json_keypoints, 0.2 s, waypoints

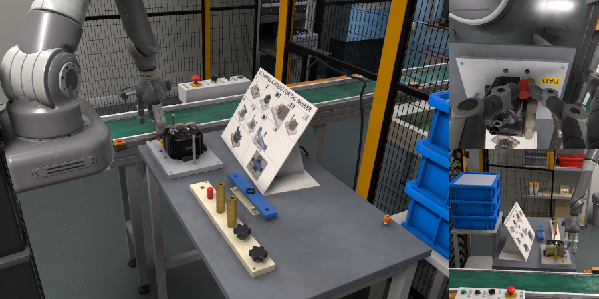R 411 355 916, 9 -2 -100, 8 100 -1, 13, tips 0 -20 176, 30 96 176, 0 16 178, -30 96 176. Camera -8 -848 1489, 44 77 -46, 87 -49 1
{"arm": {"points": [400.5, 357.0, 1035.9, 410.0, 338.5, 916.5, 412.7, 371.5, 916.2], "thumb": [0.0, -20.0, 175.6], "index": [30.3, 96.2, 175.8], "middle": [0.0, 16.4, 177.8], "ring": [-30.3, 95.6, 175.9]}}

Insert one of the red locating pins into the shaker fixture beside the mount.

{"arm": {"points": [396.3, 363.2, 1004.7, 413.3, 352.1, 886.0, 414.8, 372.0, 886.0], "thumb": [0.0, -14.9, 173.7], "index": [30.3, 94.2, 175.8], "middle": [0.0, 7.6, 174.7], "ring": [-30.3, 95.4, 176.1]}}
